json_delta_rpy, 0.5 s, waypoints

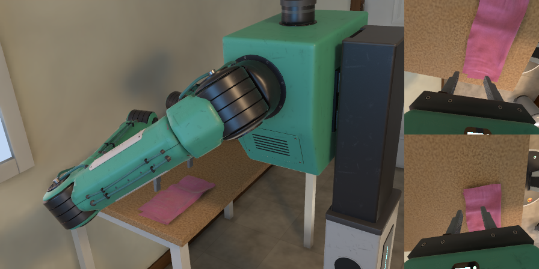R 486 -76 91, 6 -1 -100, -100 1 -6, 44. L 497 88 92, 5 1 -100, -100 0 -5, 60. Base. Camera -330 877 779, 55 -72 -43, -81 -58 -8

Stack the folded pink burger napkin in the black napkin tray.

{"right": {"position": {"x": -78.1, "y": -3.5, "z": -29.5}, "rotation": {"roll": 0.0, "pitch": 1.1, "yaw": 0.0}, "grip": 0.42}, "left": {"position": {"x": -73.1, "y": -6.2, "z": -27.9}, "rotation": {"roll": 0.0, "pitch": 1.9, "yaw": 0.0}, "grip": 0.60}, "base": {"forward": 0.0, "left": 0.1, "turn_left": 0.0}}
